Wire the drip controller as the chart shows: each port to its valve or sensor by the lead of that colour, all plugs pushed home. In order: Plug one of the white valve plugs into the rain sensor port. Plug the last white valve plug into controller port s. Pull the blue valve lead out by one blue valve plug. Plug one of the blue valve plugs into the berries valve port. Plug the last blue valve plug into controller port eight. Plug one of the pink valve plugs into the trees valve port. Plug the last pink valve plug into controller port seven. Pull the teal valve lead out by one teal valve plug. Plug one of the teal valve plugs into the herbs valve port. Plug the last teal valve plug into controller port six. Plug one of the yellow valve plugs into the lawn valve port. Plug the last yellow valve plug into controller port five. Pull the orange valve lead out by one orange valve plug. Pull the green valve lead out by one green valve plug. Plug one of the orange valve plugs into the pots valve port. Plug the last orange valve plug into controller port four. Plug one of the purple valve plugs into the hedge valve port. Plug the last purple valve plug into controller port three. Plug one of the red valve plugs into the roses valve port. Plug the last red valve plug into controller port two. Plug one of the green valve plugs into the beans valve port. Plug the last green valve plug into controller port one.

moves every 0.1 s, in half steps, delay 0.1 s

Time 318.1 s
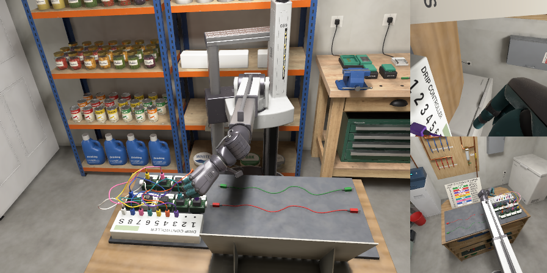C533 R472688461421558522474500404008t515528622i515567623m507536586r491532578l482532570e520662502

R555402499501496502500
R561406504
R570416511500496500500
R580424516
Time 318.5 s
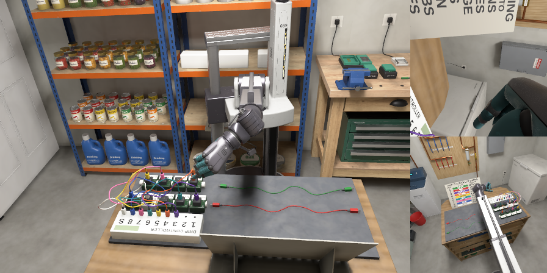C533 R484668461420557520476500403008t515528622i515567623m507536586r491532578l482532570e529644503

R589442523500496500500
R596460531
R600482541501498502500
R597504544500498500500
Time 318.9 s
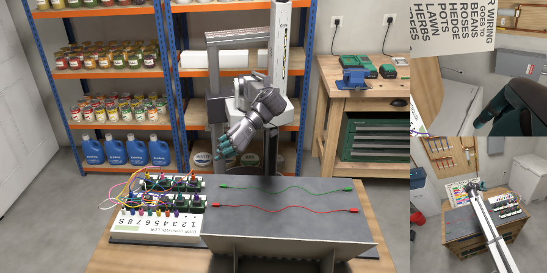C533 R503657467420557517479500402008t515528622i515567623m507536586r491532578l482532570e545633509

R585536546502496499500
R566564547
R533588539502498499500
R504602528500496500500
